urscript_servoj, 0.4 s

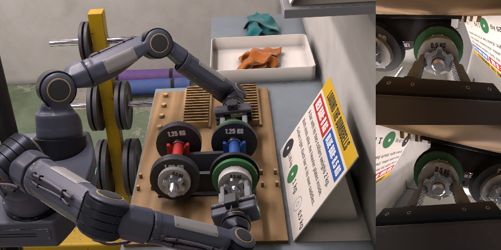R joints 39 77 42 58 25 80 47, 589 -142 934, 0 100 0, -96 0 -27, 52. L joints 24 70 4 56 57 93 45, 589 159 934, 0 -100 0, 100 0 8, 52. Torso joints 518. Base. Camera 607 -1432 1853, -8 87 -49, 100 6 -7
servoj([0.6838, 1.3388, 0.7345, 1.0071, 0.4291, 1.3877, 0.8133]) # right
rq_move(134) # right
servoj([0.4244, 1.2225, 0.0714, 0.9797, 1.0010, 1.6304, 0.7860]) # left
rq_move(134) # left
set_torso([0.518])
set_base([0.000, 0.000, 0.0000])

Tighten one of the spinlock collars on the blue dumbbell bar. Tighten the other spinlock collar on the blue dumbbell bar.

servoj([0.6165, 1.2866, 0.5684, 1.0099, 0.5828, 1.4225, 1.6136]) # right
rq_move(153) # right
servoj([0.4768, 1.2296, 0.1933, 0.9749, 0.9029, 1.5863, -0.0493]) # left
rq_move(153) # left
set_torso([0.517])
